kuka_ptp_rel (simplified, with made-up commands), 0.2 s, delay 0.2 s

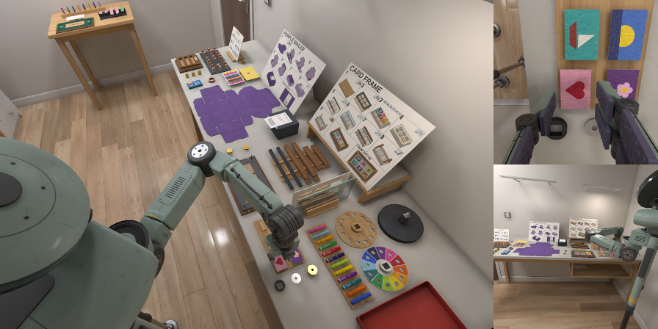R joints -4 95 78 121 -101 -98 15, 451 -339 64, 0 1 -100, 73 -68 0, 43. Torso joints 617. Base. Camera 140 -405 920, 56 30 -77, 43 -90 -4

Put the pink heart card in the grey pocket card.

PTP_REL {A1 0.10, A2 -0.02, A3 0.07, A4 -0.06, A5 0.05, A6 0.04, A7 -0.03}
